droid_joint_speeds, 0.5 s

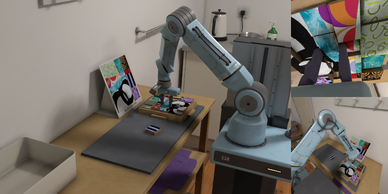R joints 90 46 -33 112 32 41 19, -132 -438 58, 0 0 -100, -1 -100 0, 33. Torso joints 544. Camera 1424 166 757, -85 -38 -37, -42 91 3

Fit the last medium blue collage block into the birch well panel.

[-0.02, -0.02, -0.02, -0.01, -0.03, 0.04, 0.01, 0.34, 0.000]
